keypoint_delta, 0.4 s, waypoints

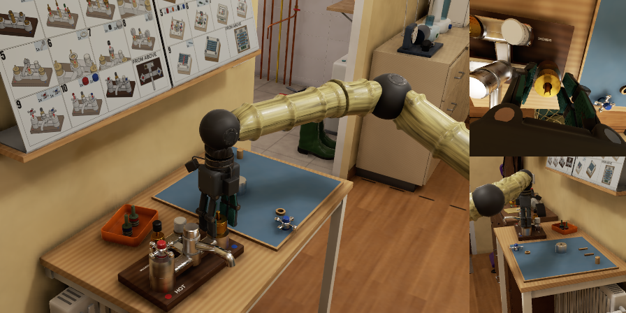R -18 690 1002, 0 100 0, 73 0 69, 50. Base. Camera 781, 1 46 89, 100 -3 0

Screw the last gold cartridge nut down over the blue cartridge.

R499500501552501476449501520 B500500500
